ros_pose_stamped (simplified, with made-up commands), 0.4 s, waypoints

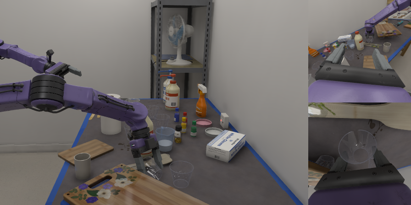R 591 -499 850, 8 -40 -91, 98 20 0, 72. L 476 8 1108, 42 -89 -20, -87 -33 -36, 83. Camera 97 -1255 1391, 53 79 -30, 84 -55 1
right_pose: {position: {x: 0.5911, y: -0.4995, z: 0.8497}, orientation: {x: 0.620, y: 0.756, z: -0.133, w: 0.162}}
right_gripper: {position: 0.0724}
left_pose: {position: {x: 0.4760, y: 0.0078, z: 1.1079}, orientation: {x: 0.565, y: -0.532, z: 0.587, w: 0.231}}
left_gripper: {position: 0.0829}

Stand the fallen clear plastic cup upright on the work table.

right_pose: {position: {x: 0.5911, y: -0.4998, z: 0.8605}, orientation: {x: 0.620, y: 0.756, z: -0.133, w: 0.163}}
right_gripper: {position: 0.0702}
left_pose: {position: {x: 0.4759, y: 0.0074, z: 1.1079}, orientation: {x: 0.564, y: -0.532, z: 0.587, w: 0.231}}
